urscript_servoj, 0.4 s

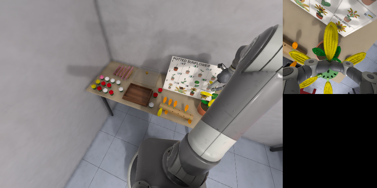R joints 27 23 -8 99 -15 65 23, 520 -303 229, 3 -3 -100, 24 -97 4, 0, tips 0 -13 158, 30 111 167, 0 10 160, -30 111 167. Torso joints 702. Base. Camera 13 164 811, 58 6 -81, 10 -99 0
servoj([0.4677, 0.3974, -0.1350, 1.7335, -0.2616, 1.1417, 0.3942])
rq_move(255)
set_thumb([0.000, -0.013, 0.158])
set_index([0.030, 0.111, 0.167])
set_middle([0.000, 0.010, 0.160])
set_ring([-0.030, 0.111, 0.167])
set_torso([0.702])
set_base([0.000, 0.000, 0.0000])

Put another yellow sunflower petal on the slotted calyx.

servoj([0.4807, 0.3650, -0.1377, 1.7943, -0.2463, 1.0825, 0.3815])
set_thumb([0.000, -0.012, 0.157])
set_middle([0.000, 0.008, 0.159])
set_ring([-0.030, 0.112, 0.167])
set_base([0.000, 0.000, 0.0003])
